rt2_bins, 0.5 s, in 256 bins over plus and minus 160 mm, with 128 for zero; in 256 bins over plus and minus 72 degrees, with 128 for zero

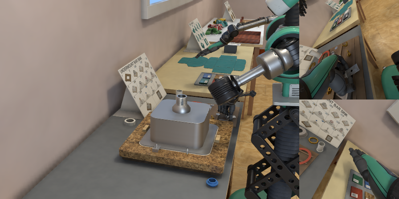R 415 -430 983, 0 1 -100, 100 -10 0, 29, tips 55 104 74, 27 143 97, 4 153 102, -18 145 97, -40 124 83. L 269 -97 765, 0 1 -100, -41 91 1, 13, tips 17 -27 105, 18 -67 108, 6 -44 74, -10 -40 66, -21 -39 60. Base. Camera 144 1618 1513, 29 -89 -36, -95 -31 0

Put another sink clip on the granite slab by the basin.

0 128 128 128 128 128 128 179 128 128 128 128 128 128 128 128 128 128 128 128 128 128 128 127 128 133 128 128 128 255 128 122 128 128 133 128 128 128 128 128 128 128 128 128 128 128 128 128
